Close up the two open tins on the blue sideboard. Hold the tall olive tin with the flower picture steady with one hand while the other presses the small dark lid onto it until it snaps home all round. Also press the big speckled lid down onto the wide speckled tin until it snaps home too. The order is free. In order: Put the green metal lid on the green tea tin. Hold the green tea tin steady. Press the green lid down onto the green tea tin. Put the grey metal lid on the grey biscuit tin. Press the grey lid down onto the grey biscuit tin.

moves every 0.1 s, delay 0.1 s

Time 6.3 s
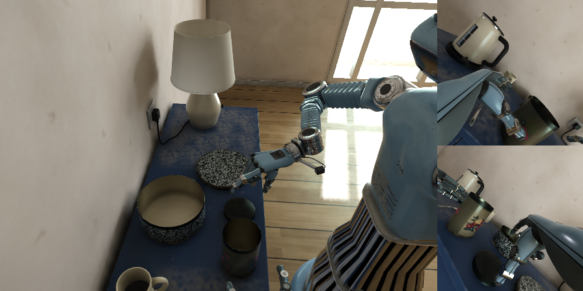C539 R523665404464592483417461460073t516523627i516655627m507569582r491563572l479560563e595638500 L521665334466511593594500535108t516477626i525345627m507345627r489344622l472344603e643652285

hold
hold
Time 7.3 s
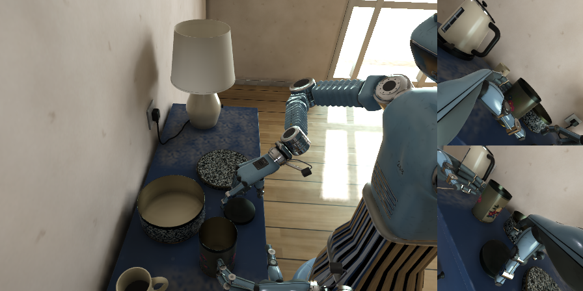C539 R517675402493600497410492458073t516523627i516655627m507569582r491563572l479560563e579631493 L515668351465510593594500535108t516477626i525345627m507345627r489344622l472344603e637662294

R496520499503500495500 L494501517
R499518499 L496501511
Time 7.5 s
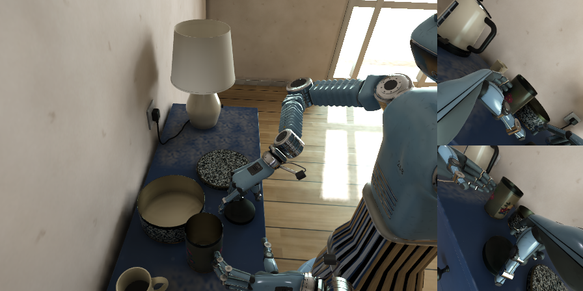C539 R516680401500600500409500458073t516523627i516655627m507569582r491563572l479560563e575630490 L514668355465510593594500535108t516477626i525345627m507345627r489344622l472344603e634665297

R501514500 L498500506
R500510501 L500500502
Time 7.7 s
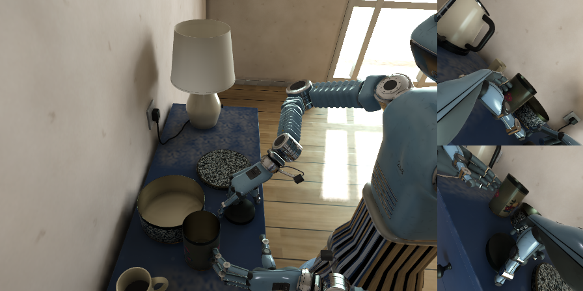C539 R516684401500600500409501458073t516523627i516655627m507569582r491563572l479560563e575632489 L513668357465510593594500535108t516477626i525345627m507345627r489344622l472344603e633666299

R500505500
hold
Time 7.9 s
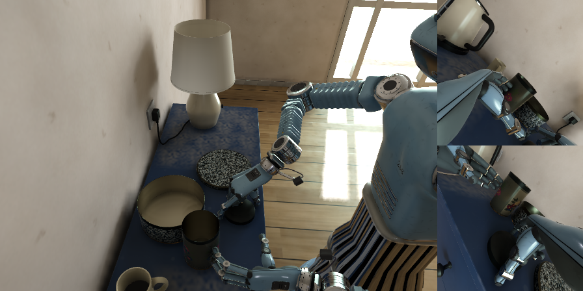C539 R516686401500600500409500458073t516523627i516656627m507569582r491563572l479560563e576633489 L513668358466511593594500535108t516477626i525345627m507345627r489344622l472344603e633667299

hold
L502499492500499500500
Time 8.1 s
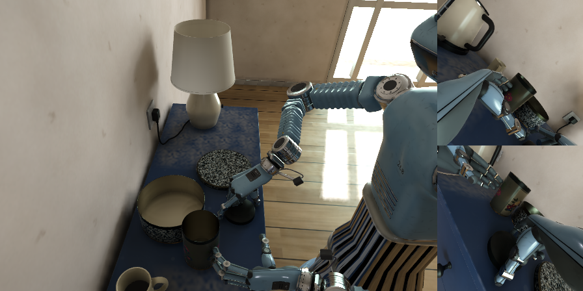C539 R516686401500600500409500458073t516523627i516656627m507569582r491563572l479560563e576633489 L513668358466511593594500535108t516477626i525345627m507345627r489344622l472344603e633667299

L501498485500497500500
Ri500499501 L490498485500493500500
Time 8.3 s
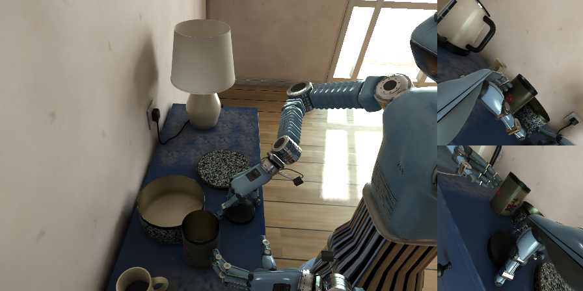C539 R516686401500600500409500458073t516523627i516656627m507569582r491563572l479560563e576633489 L513668355464511593593500536108t516477626i525345627m507345627r489344622l472344603e634666299

L476497489500489500500e488515522
L467498497500488500500e478521532
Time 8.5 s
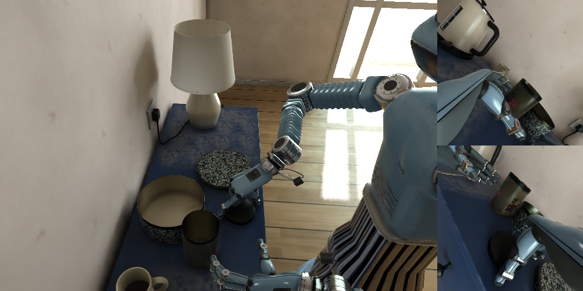C539 R516686401500600500409500458073t516523627i516656627m507569582r491563572l479560563e576633489 L510668352459511590591500542108t516477626i525345627m507345627r489344622l472344603e634667300

Rt500500499 L463499504500488500500e472522539
L466500512500491500500
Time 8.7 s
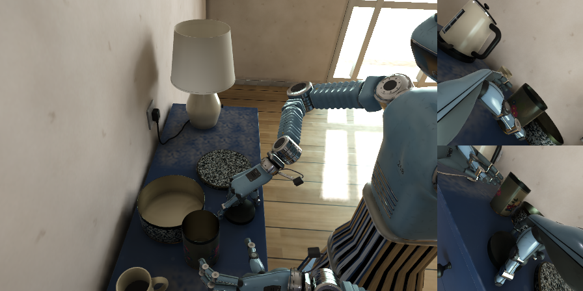C539 R516686401500600500409500458073t516522626i516655627m507569582r491563572l479560563e576633489 L502667352451511586587500549108t516477626i525345627m507345627r489344622l472344603e629671307

L472500518500494500500
L479502521
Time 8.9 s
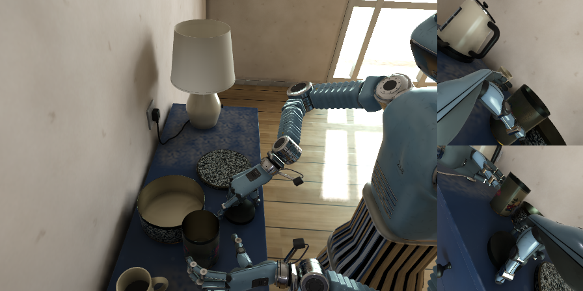C539 R516686401500600500409500458071t516525627i516656628m507569582r491563572l479560563e576633489 L495667355446510583584500554108t516477626i525345627m507345627r489344622l472344603e623675315

L483502521
Rt500496499 L488502516
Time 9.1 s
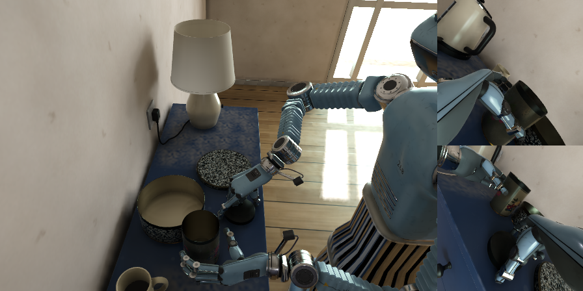C539 R516686401500600500409500458070t516525627i516656628m507569582r491563572l479560563e576633489 L490668359445511583583500556108t516477626i525345627m507345627r489344622l472344603e619677322

L492502511
Rt500495499 L496500506
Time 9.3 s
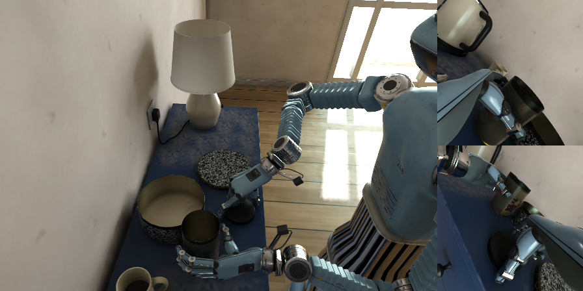C539 R516686401500600500409500458070t517525627i516655628m507569582r491563572l479560563e576633489 L488668363445510583583500556108t516477626i525345627m507345627r489344622l472344603e616678326

Rt499495499
Rt499495499i501499500 L500500500
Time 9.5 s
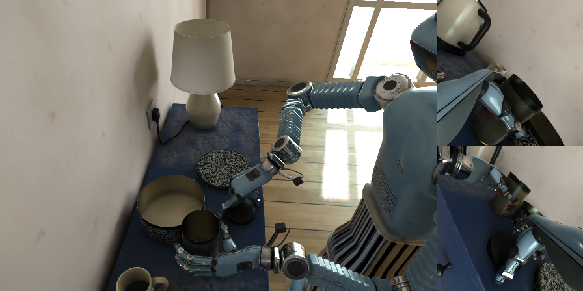C539 R516686401500600500409500458071t517524627i516655628m507569582r491563572l479560563e576633489 L487668364445511583583500556108t516477626i525345627m507345627r489344622l472344603e615679327

Rt499496499 L500500500
Rt500505500i500493500 Lt500495500i500506500m500506500r500506500l500503503
R502501500t500511503i500488500 Lt500491502i500512500m500512500r500512500l500509503
